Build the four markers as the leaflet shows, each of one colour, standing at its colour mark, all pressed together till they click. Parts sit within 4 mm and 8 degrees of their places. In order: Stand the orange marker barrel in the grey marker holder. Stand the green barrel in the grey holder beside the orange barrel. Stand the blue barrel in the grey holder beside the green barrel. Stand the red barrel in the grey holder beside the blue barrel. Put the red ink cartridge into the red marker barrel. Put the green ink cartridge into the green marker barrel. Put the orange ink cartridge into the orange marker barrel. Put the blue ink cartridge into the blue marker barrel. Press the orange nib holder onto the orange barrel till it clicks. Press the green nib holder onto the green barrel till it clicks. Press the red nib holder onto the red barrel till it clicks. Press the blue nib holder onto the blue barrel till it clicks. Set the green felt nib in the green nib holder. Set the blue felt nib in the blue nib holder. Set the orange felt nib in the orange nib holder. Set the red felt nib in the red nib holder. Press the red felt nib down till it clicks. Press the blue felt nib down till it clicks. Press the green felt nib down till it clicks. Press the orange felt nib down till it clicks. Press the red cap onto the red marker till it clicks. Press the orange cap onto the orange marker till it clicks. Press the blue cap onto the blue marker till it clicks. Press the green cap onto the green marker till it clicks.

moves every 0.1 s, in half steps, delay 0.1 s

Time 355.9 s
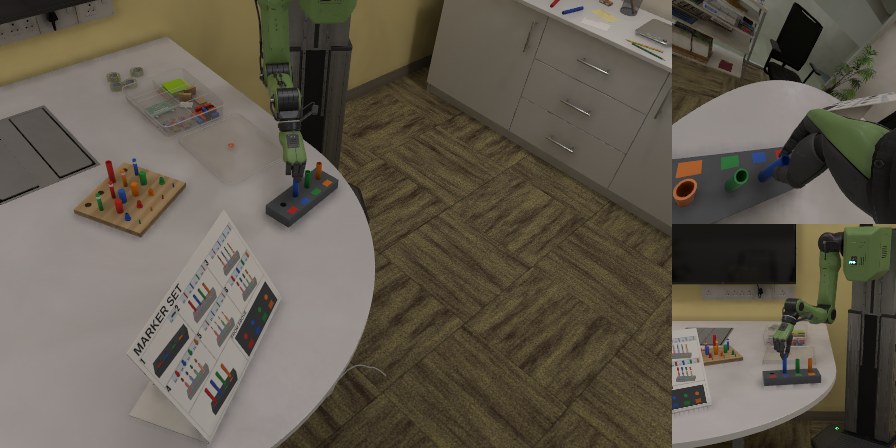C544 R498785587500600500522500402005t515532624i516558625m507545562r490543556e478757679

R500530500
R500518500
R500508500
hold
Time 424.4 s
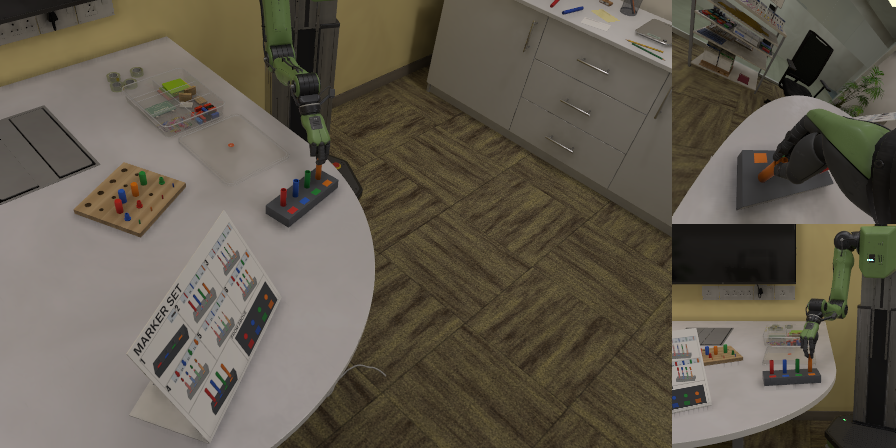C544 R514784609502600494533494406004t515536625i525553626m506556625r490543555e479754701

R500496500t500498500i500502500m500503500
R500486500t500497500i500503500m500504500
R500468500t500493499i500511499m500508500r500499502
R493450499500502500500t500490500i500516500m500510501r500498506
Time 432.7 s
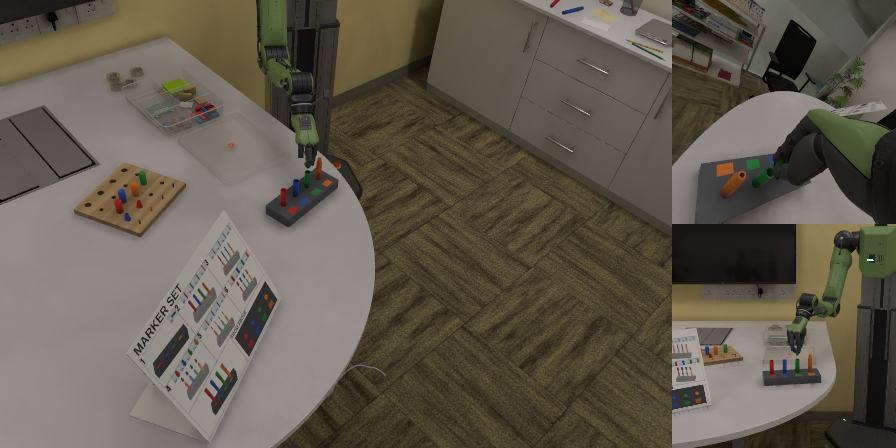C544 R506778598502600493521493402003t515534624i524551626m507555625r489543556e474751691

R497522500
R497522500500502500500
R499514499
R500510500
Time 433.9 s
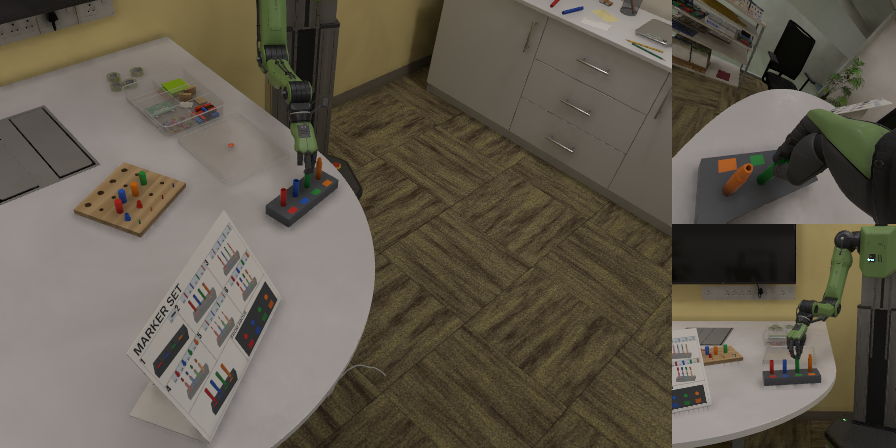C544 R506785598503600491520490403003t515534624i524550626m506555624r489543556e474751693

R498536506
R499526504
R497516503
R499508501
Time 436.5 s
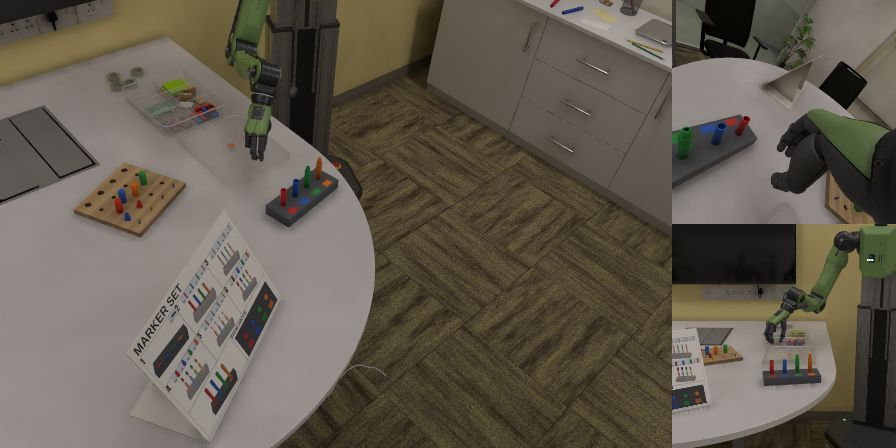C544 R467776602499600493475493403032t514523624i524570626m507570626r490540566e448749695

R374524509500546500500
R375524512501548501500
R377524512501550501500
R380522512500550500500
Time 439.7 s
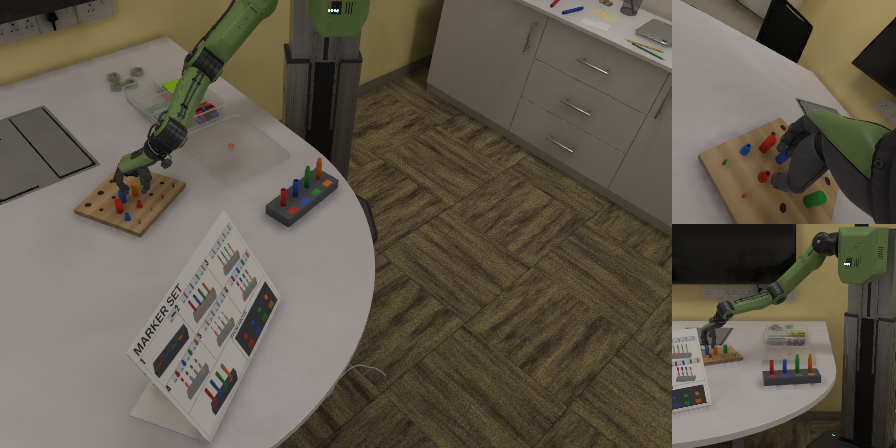C544 R384791572493600500400493495032t514523624i524570626m507570626r490540566e426733646

hold
hold
B500500500
hold
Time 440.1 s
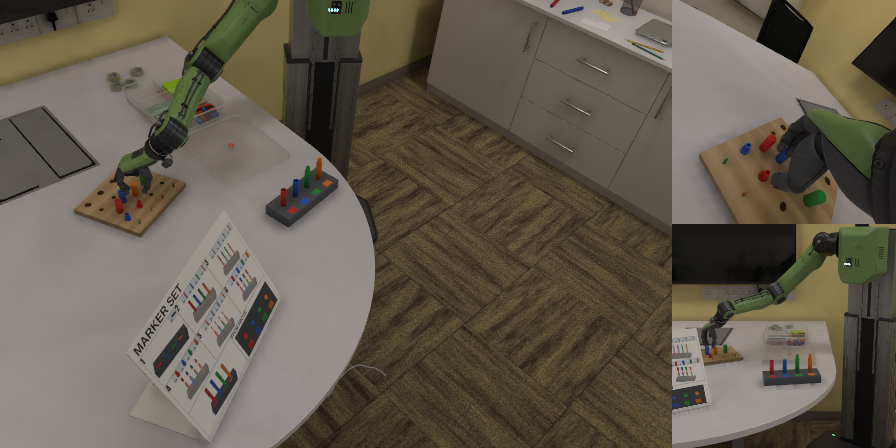C544 R385791572493600499400493495032t514523624i524570626m507570626r490540566e426733646

hold
hold
R501516499500490500500t501504500i500495500m500495500
R500530497500482500500t501505500i500494500m500494500
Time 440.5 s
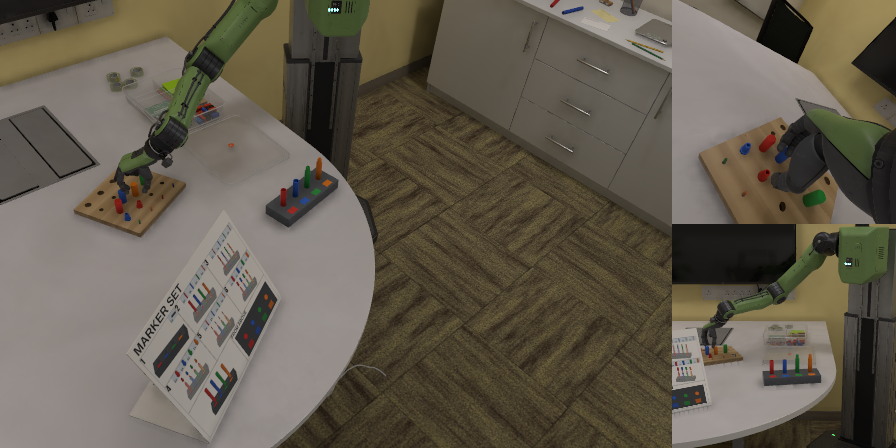C544 R385791572493600499400493494032t514523624i524570626m507570626r490540566e426733646

R501540499500476500500i500494500m500494500
R501544499500474500500t500504500i500494500m500494500
R501538501500478500500t500504500i500494500m500494500
R500526500500484500500i500494499m500494499
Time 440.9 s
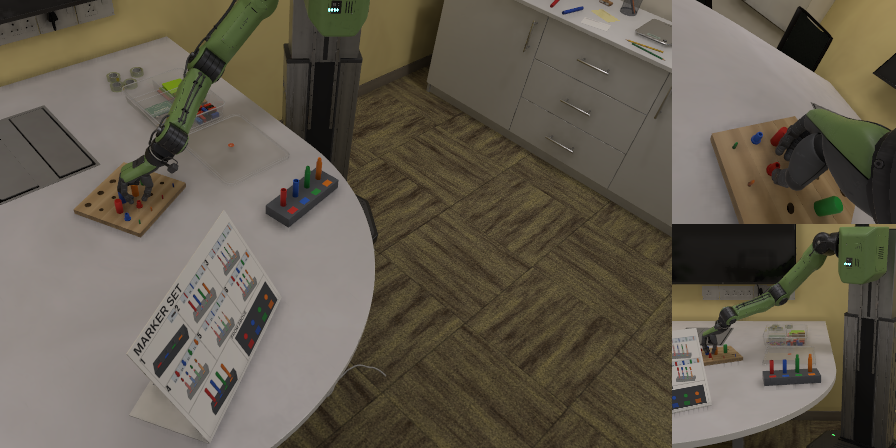C544 R385800571493600498403493476018t515529624i524562626m507562626r490540566e427735649

R500516500t500504500i500494499m500494499
R501506499500496500500t500504500i500495500m500494500
Rt500504500i500496500
R500500500t500499500m500495500
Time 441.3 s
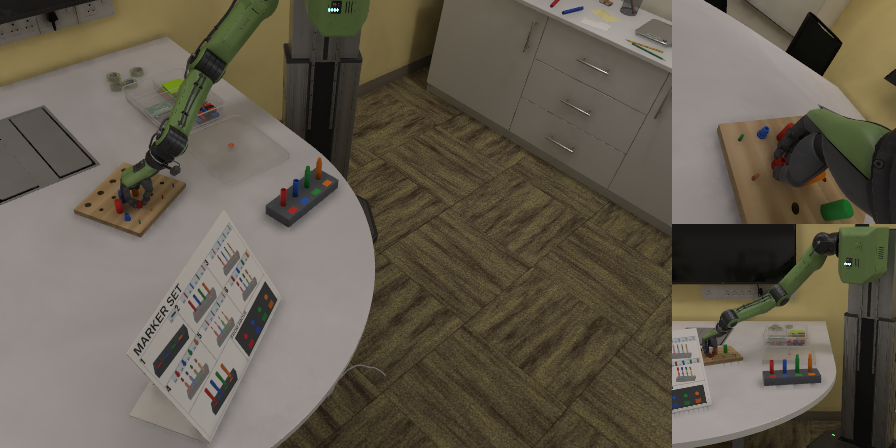C544 R385803571493600498405493470008t515533624i524556626m507555625r490540566e428736650

Rt500503499i499498499m500499499
Rt501508498i499497499m499498498r500501498
Rt501514496i499496498m499498498r500500497
Ri499495498m500497498
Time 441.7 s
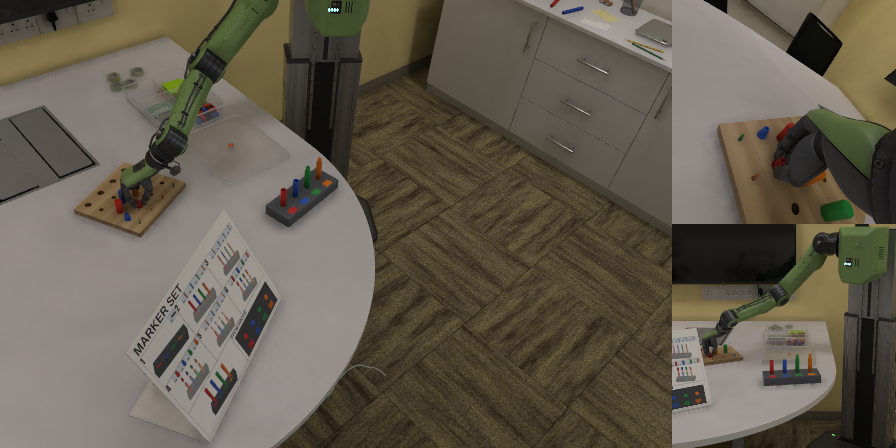C544 R385803571493600498405493470005t515533624i524555625m506553625r490540565e428736650

R500496500500502500500i498494498m500496499r500500497
R500480500500512500500t502510497i498493498r500500497
R503460500500522500500
R526442501500522500500m500496498r500501497
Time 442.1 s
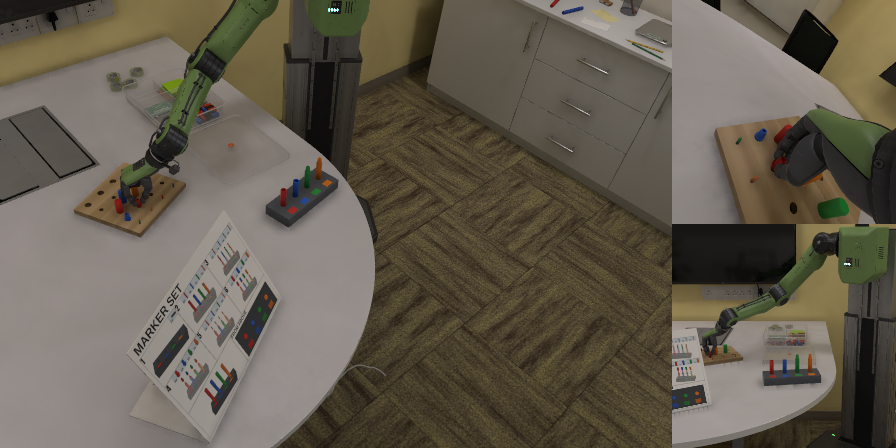C544 R385800571493600499403493476004t514535624i524555626m506553625r490540561e428735649

R554434502500516500500
R587442505500494500500
R609454506500470500500r500501497
R617464507501454499500
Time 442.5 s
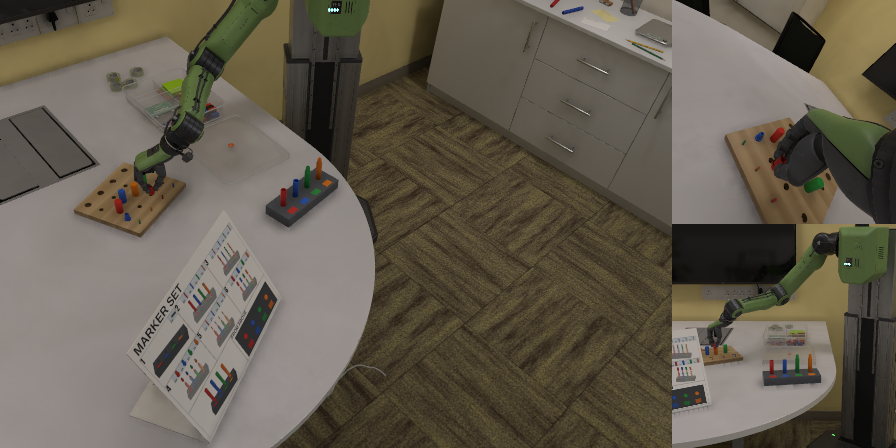C544 R399787572493600498403493479004t515535624i524555626m507553625r490541559e426736652

R615470506501448499500
R614476504501446499500
R615478503501444499500
R615480503501444499500
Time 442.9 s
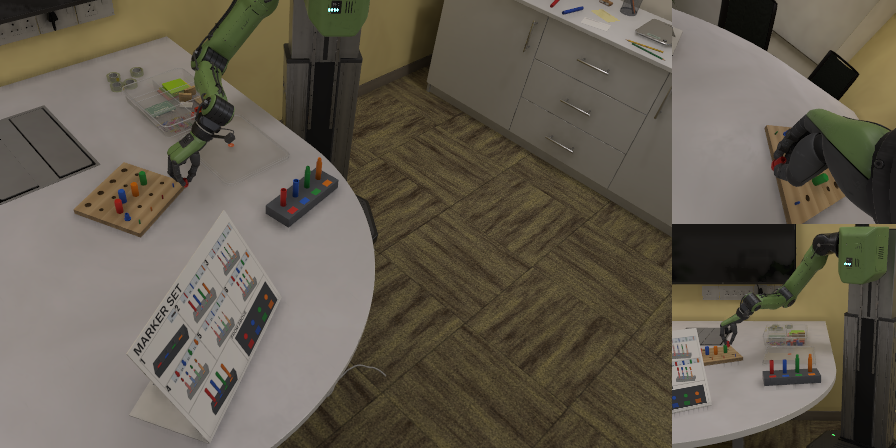C544 R423780574494600496418493444004t515535624i524555626m507553625r490542556e427739661

R616480504500444500500
R622482504499444499500
R625484504500446497500
R629484505501446499500
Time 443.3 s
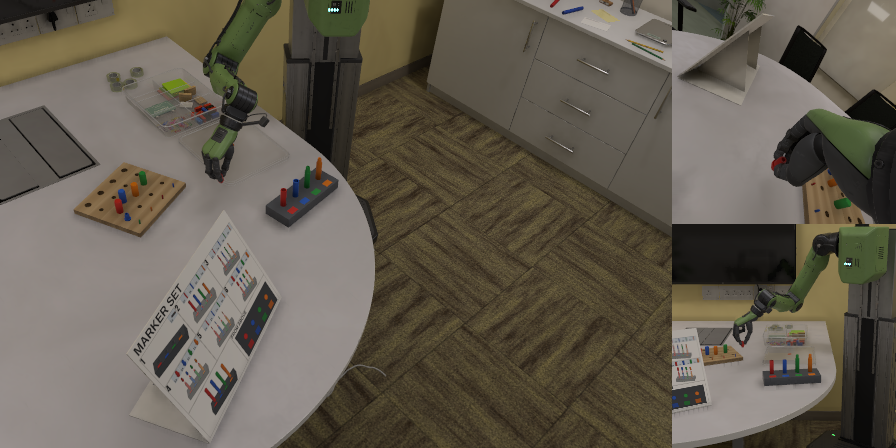C544 R448776575496600494448493415004t515535624i524555626m507553625r490542556e435745666

R631484506500446500500
R626490505500450500500
R618496506501454499500
R601504504500462497500
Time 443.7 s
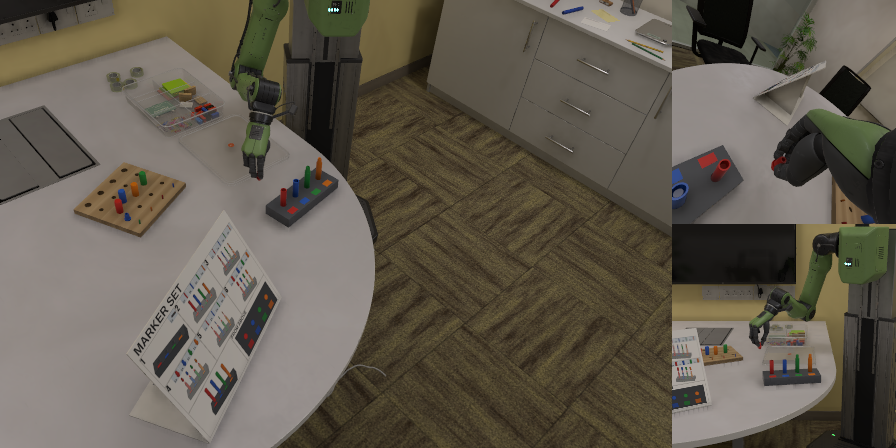C544 R474773576498600493484493402004t515535624i524555626m507553625r490542556e454754668

R580514504499470499500
R548522503500482500500
R521524503501492499500
R509518502
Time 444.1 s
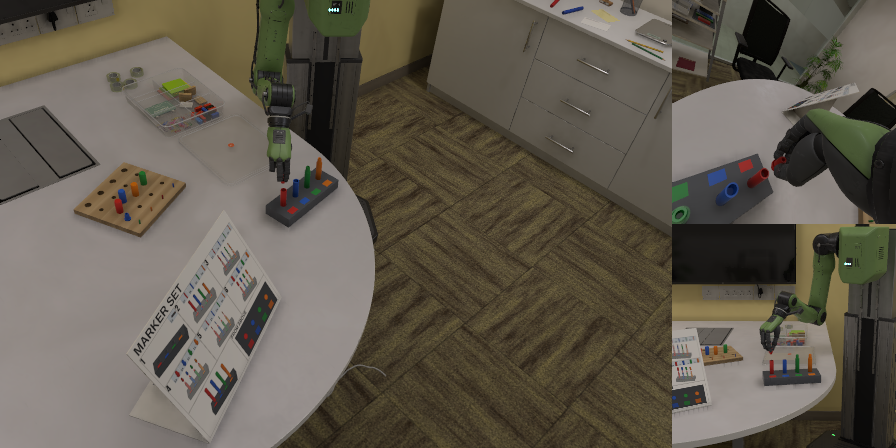C544 R488776576500600493503493400004t515535624i524555626m507553625r490542556e470758669

R503510500
hold
hold
hold
R499510501494498500500
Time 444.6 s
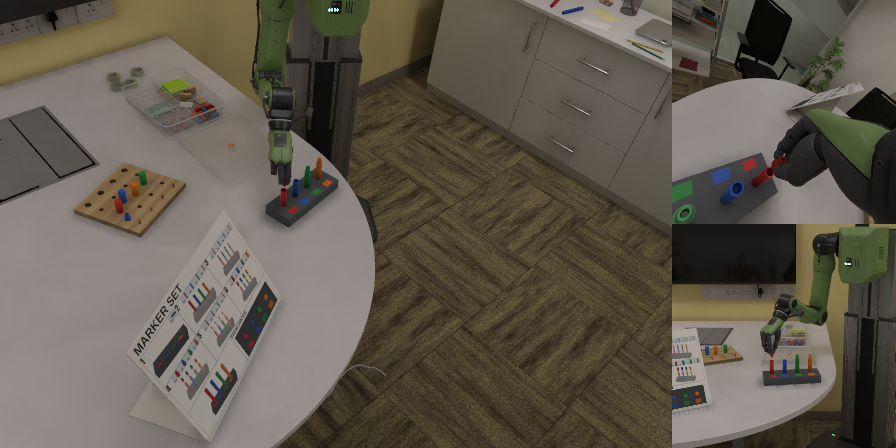C544 R489778576500600493503493400004t515535624i524555626m507553625r490542556e471758670

R499520501492496501500t502510497i498492497m499497498r500501499
R499520504492496501500
R499514504492498501500
R500512503
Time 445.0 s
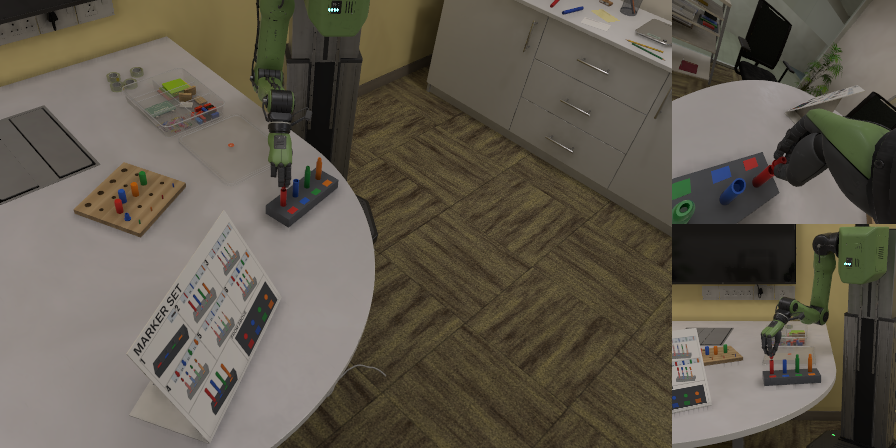C544 R489781576500599488505488401004t515535624i524555626m506553625r490543555e470758674

R501512501499500499500
R501514499t502508498m500498500
R500520500t502507498i498494497m500499500
R500526503501498501500t502508498i498493497
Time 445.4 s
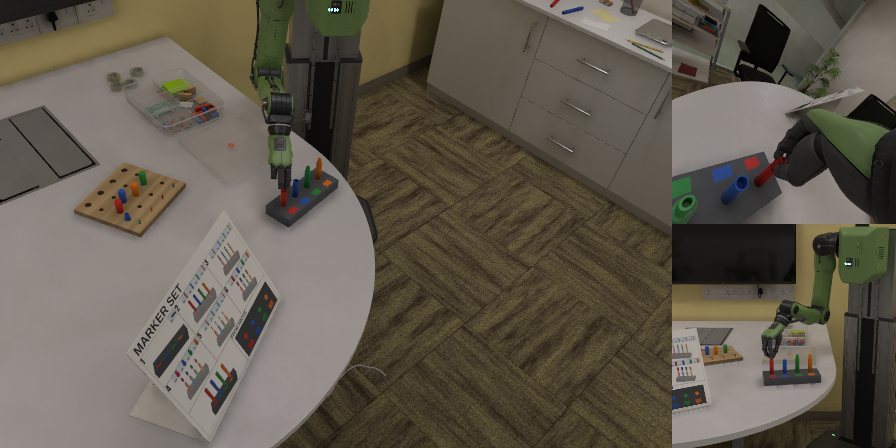C544 R489783577501599486505486401003t515535624i524554625m506552624r490543555e470758676

R498534506t502510497m500498499
R498536506
R498540506t502511497i499495499m500497499
hold
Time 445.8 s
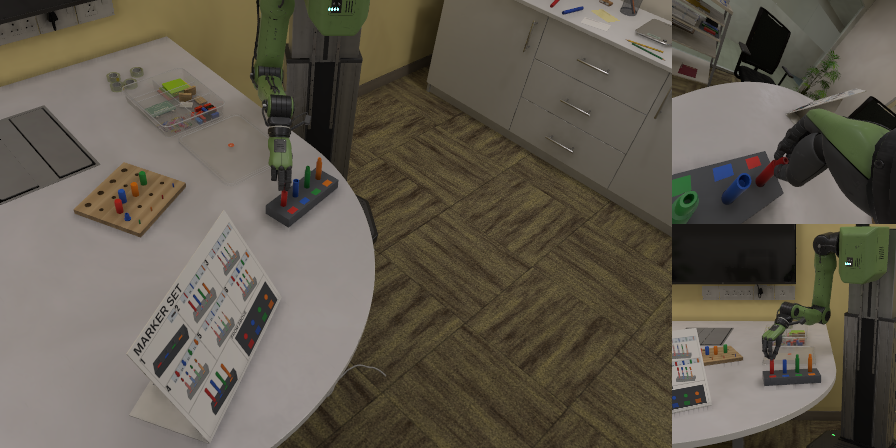C544 R489785577501599484506484401003t514535624i523554625m506552623r490543555e470758677

R496532504i499494498
R497522503
R499512501
R500504500
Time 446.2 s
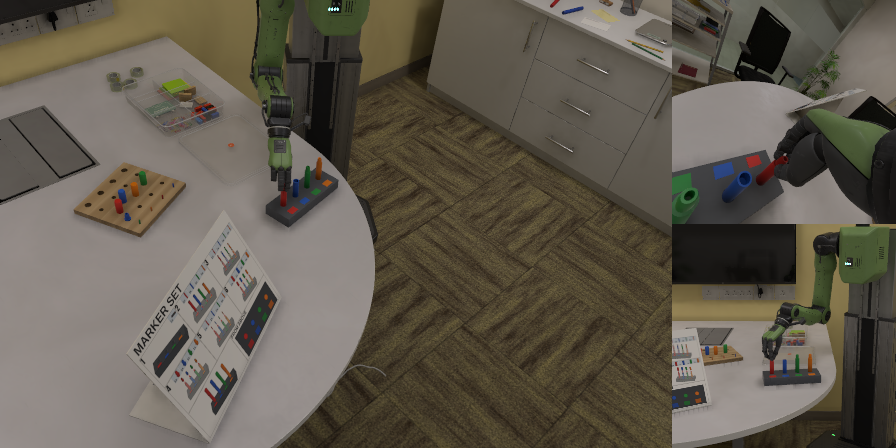C544 R489785577500599484506484401003t514535624i524555625m506552623r490543555e470758677

R500498500
R500496500
hold
hold
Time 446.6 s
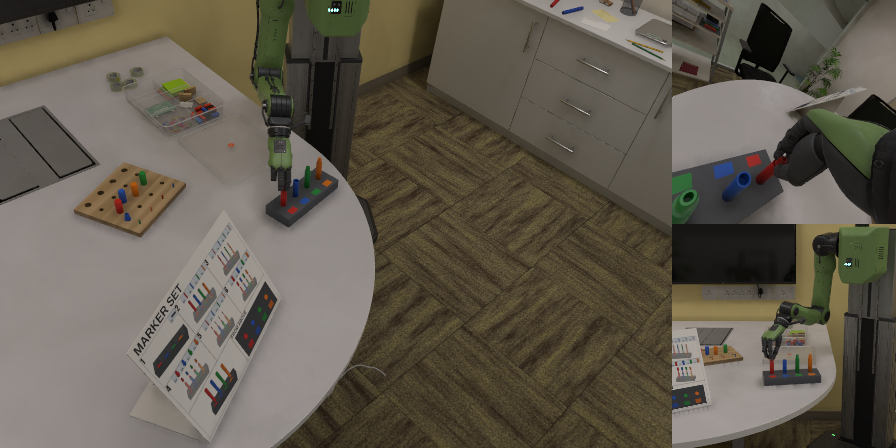C544 R489785577500599486506486401004t515535624i524555625m506552624r490543555e470758677

hold
Rt501505498i499497499m500498499
R500498500t500501500i500499500m500499500
R500496500t500499500i500502500m500502500
R500492500t500497500i500503500m500503500
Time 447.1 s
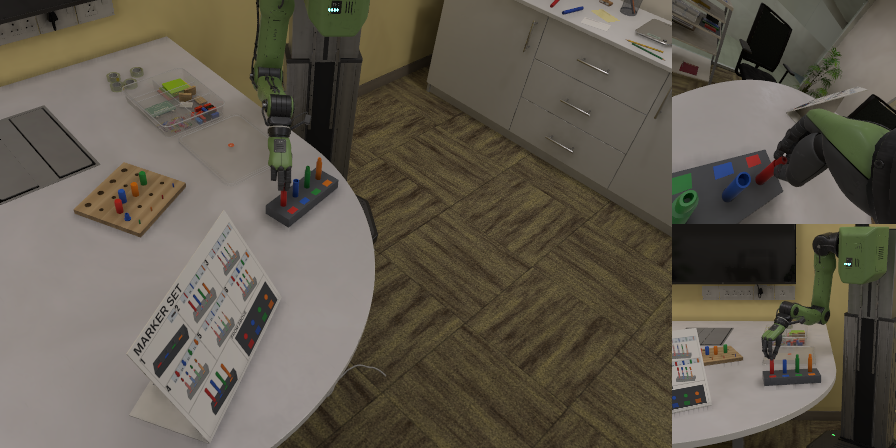C544 R489784577500599486506486401005t515534624i524555626m506552624r490543555e470758677

R500478500500502500500t500497500i500504500m500504500
R497460500500504500500t500492500i500510500m500511501r500499503
R477444496500510500500i500510500m500512501r500499505
R453442490500518500500t501496500r500499506
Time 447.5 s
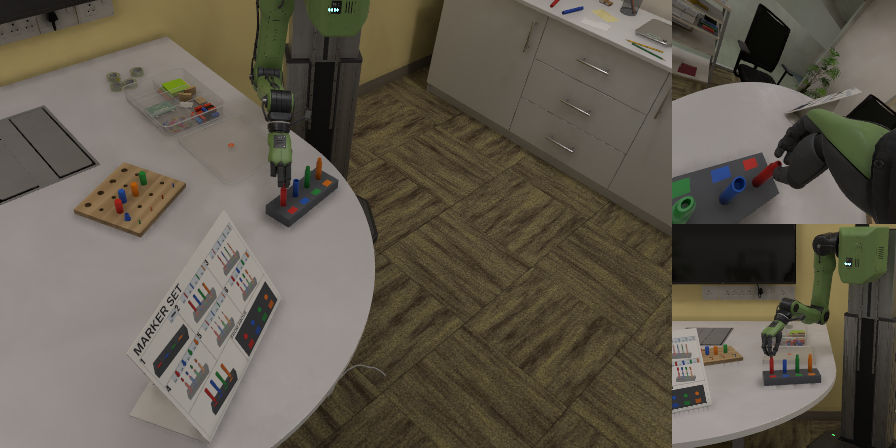C544 R488779577500599486505486401014t514530624i524560626m506558624r490543556e470758675

R417466485500530500500r500499505
R387492480501540501500r500499505
R371508477503544503500r500499504
R370512475502544504500m501501500
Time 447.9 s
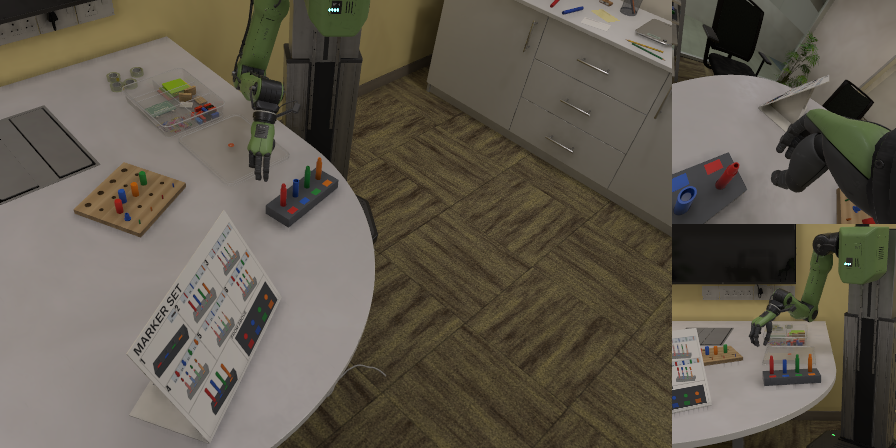C544 R472772574497599487484487402027t515526624i524568626m506567625r490541563e453754669

R371514477503544505500
R371518477506544505500
R371520477506544505500r500500501
R370520475506544505500
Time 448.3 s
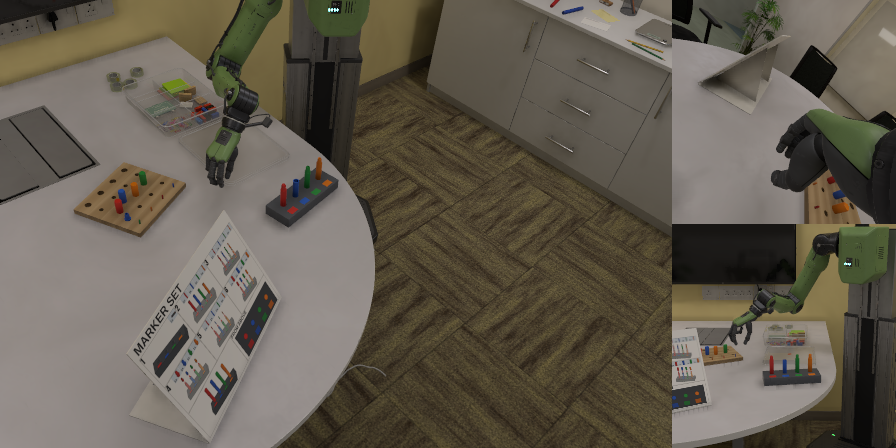C544 R444775569491599492453489413027t515526624i524568626m507568625r490541565e436745663

R370522475507544504500
R371526477507544504500
R370528478507538504500
R371530479506532502500
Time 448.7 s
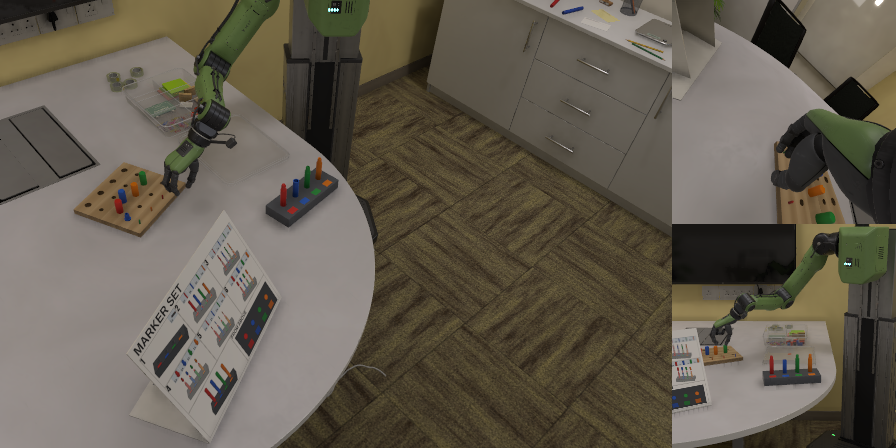C544 R416781563487599501427491433027t515526624i524568626m507568625r490541566e430739654

R378532480506524502500
R389536484504516501500
R409538489501504501500
R433536491499496501500
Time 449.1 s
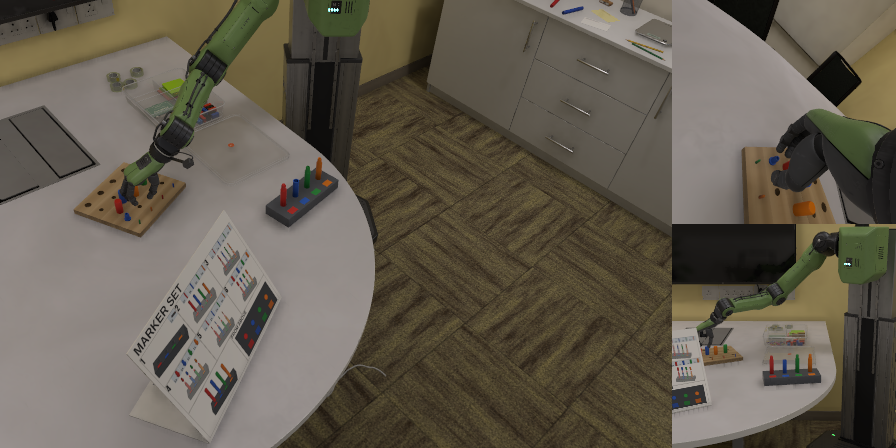C544 R389788559487599508415493448027t515526624i524568626m507568625r490541566e429733641

R460532497499492501500
R483528501500490500500
R499520501
R501508501500496500500
